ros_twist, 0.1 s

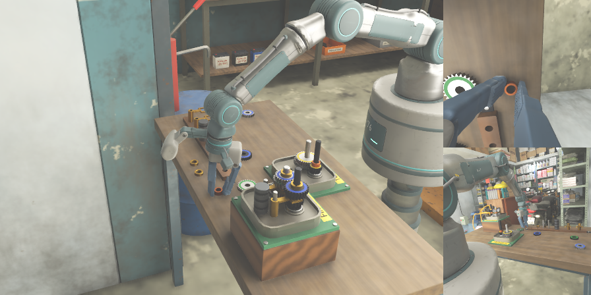R 728 261 812, 9 -1 -100, 99 -12 9, 22. Base. Camera 846 1301 1567, -11 -85 -51, -99 13 0

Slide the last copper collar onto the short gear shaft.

twist: {linear: {x: 0.000, y: 0.001, z: 0.034}, angular: {x: 0.00, y: 0.00, z: 0.00}}
gripper: {position: 0.012}
cmd_vel: {linear: {x: 0.000, y: 0.000}, angular: {z: 0.00}}
